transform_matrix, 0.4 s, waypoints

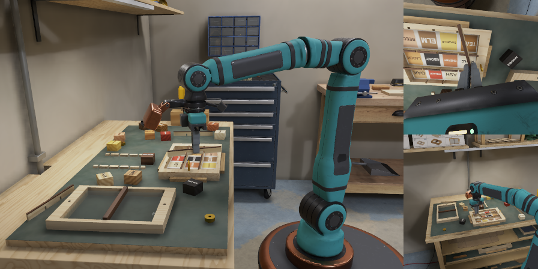R 535 201 106, -1 1 -100, -28 96 2, 4. Base. Camera 443 1218 466, 7 -95 -29, -100 -7 -1
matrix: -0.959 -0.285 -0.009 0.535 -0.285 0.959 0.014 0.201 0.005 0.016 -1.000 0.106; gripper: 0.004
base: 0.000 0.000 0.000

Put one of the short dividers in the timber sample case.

matrix: -1.000 0.016 0.000 0.549 0.016 1.000 0.004 0.164 0.000 0.004 -1.000 0.073; gripper: 0.000
